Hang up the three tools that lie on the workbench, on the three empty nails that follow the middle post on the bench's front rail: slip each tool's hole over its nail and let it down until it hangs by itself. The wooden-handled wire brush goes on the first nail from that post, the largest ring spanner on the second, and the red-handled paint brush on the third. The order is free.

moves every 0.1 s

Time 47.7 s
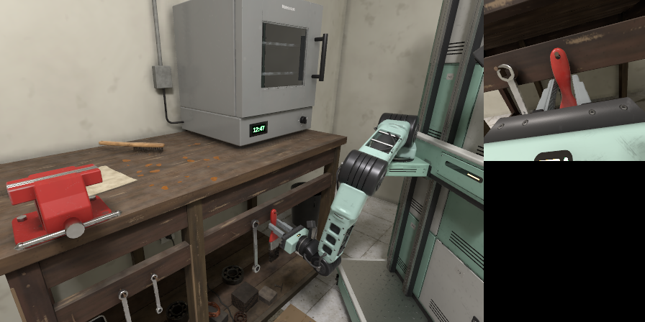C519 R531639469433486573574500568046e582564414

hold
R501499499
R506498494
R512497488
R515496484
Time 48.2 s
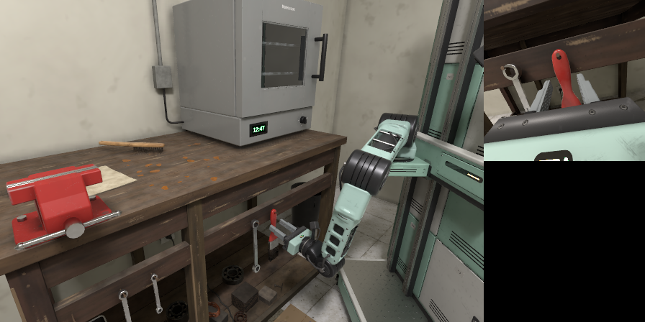C519 R533639466433486573574500568048e584564413

R514496485
R509498490
R505499496
R501499500
hold
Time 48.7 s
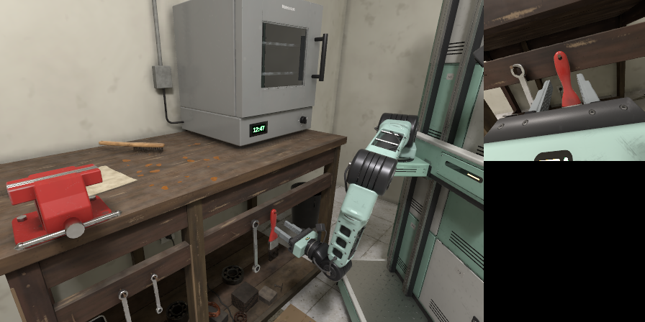C519 R537638463433486573574500568048e586562411

hold
hold
hold
hold
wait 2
R502492498500499499516
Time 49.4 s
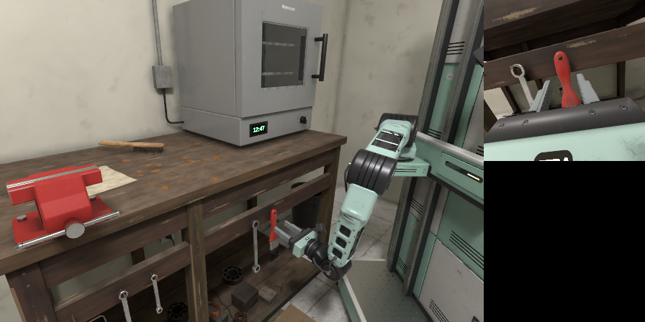C519 R536638463433486573574500568048e586562411

R503483495500498499500
R505469489500496498500
R507458485500495497500
R508447482501494495500e512441494
R508441481501493495500e513434499
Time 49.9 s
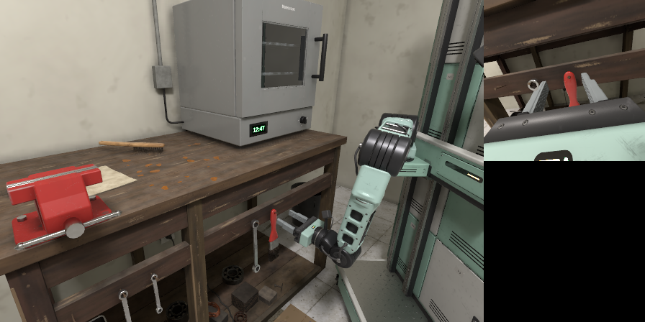C519 R539622457428489568569496573064e590545407

R505438482501493495500
R502437484501493496500
R497436488501494496500
R493436490501494496500
R488437494500495496500
